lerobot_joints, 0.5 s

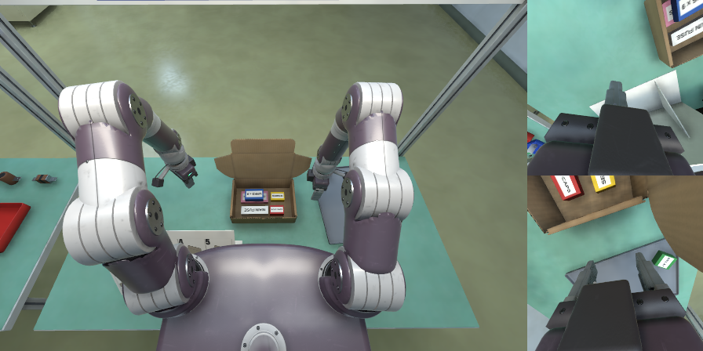R joints 3 50 7 112 0 11 -87, 423 -206 119, 0 0 -100, 100 -9 0, 72. L joints 13 19 37 99 -1 27 -51, 399 269 202, -2 1 -100, -63 -77 1, 0. Torso joints 879. Base. Head 0 58. Camera 12 0 880, 53 0 -85, 0 -100 0
{"right_j1.pos": 2.6, "right_j2.pos": 50.0, "right_j3.pos": 6.9, "right_j4.pos": 111.8, "right_j5.pos": 0.1, "right_j6.pos": 11.0, "right_j7.pos": -87.4, "right_grip.pos": 77, "left_j1.pos": 13.1, "left_j2.pos": 18.6, "left_j3.pos": 36.8, "left_j4.pos": 98.6, "left_j5.pos": -1.2, "left_j6.pos": 27.2, "left_j7.pos": -51.3, "left_grip.pos": 0, "t1.pos": 879.0, "forward.pos": 0.0, "left.pos": 0.0, "turn_left.pos": 0.0, "pan.pos": 0.0, "tilt.pos": 58.1}

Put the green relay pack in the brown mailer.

{"right_j1.pos": 12.4, "right_j2.pos": 62.7, "right_j3.pos": 1.5, "right_j4.pos": 90.7, "right_j5.pos": -0.7, "right_j6.pos": 25.0, "right_j7.pos": -76.2, "right_grip.pos": 77, "left_j1.pos": 13.0, "left_j2.pos": 18.7, "left_j3.pos": 36.8, "left_j4.pos": 98.5, "left_j5.pos": -1.4, "left_j6.pos": 27.2, "left_j7.pos": -51.2, "left_grip.pos": 0, "t1.pos": 879.0, "forward.pos": 0.0, "left.pos": 0.0, "turn_left.pos": 0.0, "pan.pos": 0.0, "tilt.pos": 58.0}
